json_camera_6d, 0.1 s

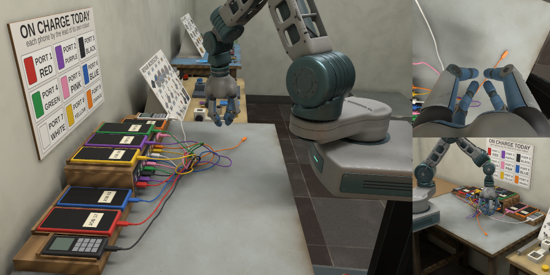R 56 -62 1144, 8 86 50, 79 26 -56, 22, tips 0 -21 157, 20 0 157, 0 20 157, -21 0 157. Base. Camera 530, 0 -91 -42
{"arm": {"position": [0.056, -0.062, 1.144], "rotation": [0.613, -0.436, 0.659, 0.787, 0.257, -0.561], "gripper": 0.022, "thumb": [0.000, -0.021, 0.157], "index": [0.020, 0.000, 0.157], "middle": [0.000, 0.020, 0.157], "ring": [-0.021, 0.000, 0.157]}, "base": [0.000, 0.000, 0.000]}

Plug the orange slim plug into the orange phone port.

{"arm": {"position": [0.089, -0.046, 1.165], "rotation": [0.729, -0.386, 0.566, 0.683, 0.346, -0.644], "gripper": 0.022, "thumb": [0.000, -0.020, 0.157], "index": [0.020, 0.000, 0.157], "middle": [0.000, 0.020, 0.157], "ring": [-0.020, 0.000, 0.157]}, "base": [0.000, 0.000, 0.000]}
